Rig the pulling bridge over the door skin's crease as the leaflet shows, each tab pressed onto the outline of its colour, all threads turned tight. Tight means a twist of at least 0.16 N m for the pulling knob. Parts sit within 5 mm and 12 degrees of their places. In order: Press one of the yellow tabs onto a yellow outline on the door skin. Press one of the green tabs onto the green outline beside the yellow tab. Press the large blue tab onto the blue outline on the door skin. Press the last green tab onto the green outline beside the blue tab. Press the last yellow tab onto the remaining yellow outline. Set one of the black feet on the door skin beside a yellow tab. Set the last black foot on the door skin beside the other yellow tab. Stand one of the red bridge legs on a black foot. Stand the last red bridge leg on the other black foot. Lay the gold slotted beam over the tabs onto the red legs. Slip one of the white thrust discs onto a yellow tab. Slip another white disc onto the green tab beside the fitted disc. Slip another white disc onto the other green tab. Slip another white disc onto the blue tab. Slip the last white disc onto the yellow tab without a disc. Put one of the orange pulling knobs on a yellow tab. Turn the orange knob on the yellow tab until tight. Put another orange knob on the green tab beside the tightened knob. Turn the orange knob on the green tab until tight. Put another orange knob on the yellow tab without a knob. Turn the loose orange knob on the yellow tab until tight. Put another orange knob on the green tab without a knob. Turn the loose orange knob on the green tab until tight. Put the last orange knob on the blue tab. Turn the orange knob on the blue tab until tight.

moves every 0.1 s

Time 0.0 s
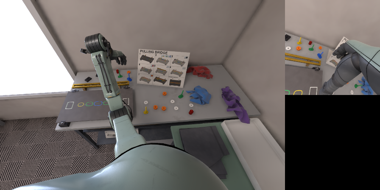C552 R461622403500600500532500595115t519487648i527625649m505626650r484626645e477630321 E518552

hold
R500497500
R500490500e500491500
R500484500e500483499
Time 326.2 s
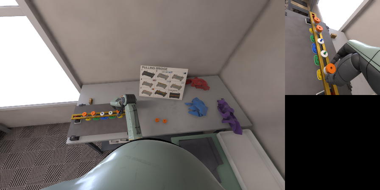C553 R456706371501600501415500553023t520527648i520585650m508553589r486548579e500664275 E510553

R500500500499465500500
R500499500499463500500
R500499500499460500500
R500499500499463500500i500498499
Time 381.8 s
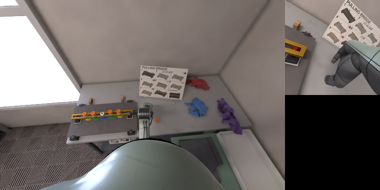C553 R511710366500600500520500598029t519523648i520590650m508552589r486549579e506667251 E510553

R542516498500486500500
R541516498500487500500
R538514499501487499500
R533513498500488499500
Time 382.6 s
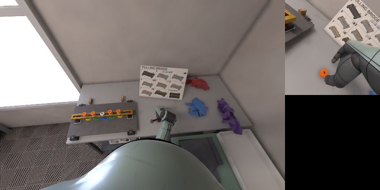C553 R535719364499600501491499600029t519523648i520590650m508552589r486549579e509667256 E510553

hold
hold
R499509500
R499518500t501502500i500499500
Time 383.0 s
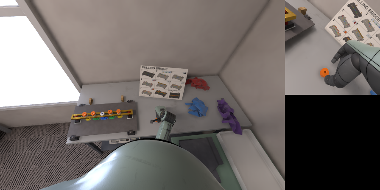C553 R535720364500600500491500600029t519523648i520590650m508552589r486549579e509667256 E510553

R500523499500500499500t501505500i500495500
R500525500t500505500
R500521500i500495500
R500514500500500500500t500503500i500495500
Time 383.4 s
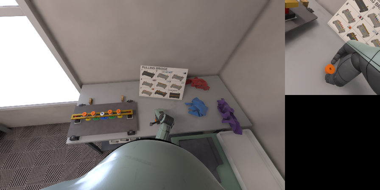C553 R535731364500600500491500600022t519528648i520585650m508552589r486549579e509667256 E510553

R500507500t500503500i500495500
Ri500495500
Rt500503500i501495500
Rt500503500i501495500
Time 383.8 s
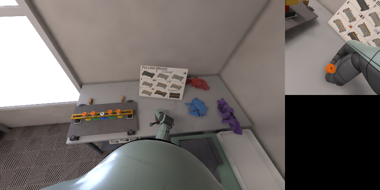C553 R535732364500600500491500600017t520530648i520580650m508552589r486549579e509667256 E510553

Rt500499500i500499500
Rt500506499i500493498m500500499r500500499
Rt501514497i502486496m500500496r500500496
Rt502519495i503482494
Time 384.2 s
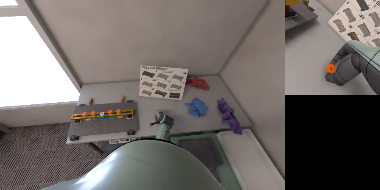C553 R535732364500600500491500600015t520531648i521578650m508552587r486549577e509667256 E510553

R500499500i503483495m500500496r500500496
R500494500t501519495i502482495m500500496r500500497
R500486500m500500496r500500497
R499476500i503482495m500500496r500501497
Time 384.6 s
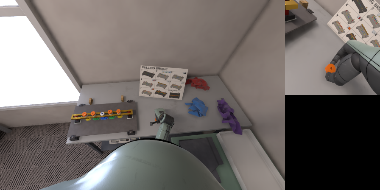C553 R535728364500600500491500600014t520532648i520578650m508553582r486549573e509667256 E510553

R495469500500497500500m500500496r500501497
R483464500500490500500
R469462501499482500500m500500496r500501497
R456466502499475500500
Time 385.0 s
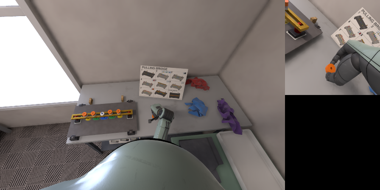C553 R525712365501600500471500596014t519532648i521578650m508553578r486550569e508667256 E510553

R448471503499471501500
R444475502499469501500t502518495m500502499r500501499
R444477502500468501500
R444480501499467501500
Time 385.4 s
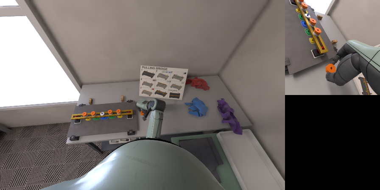C553 R501701366502600501431501572015t519532648i521578650m508554576r486551568e509666264 E510553

R444482502499467501500
R443483502499468502500
R443483502499468502500
R444484502500468501500
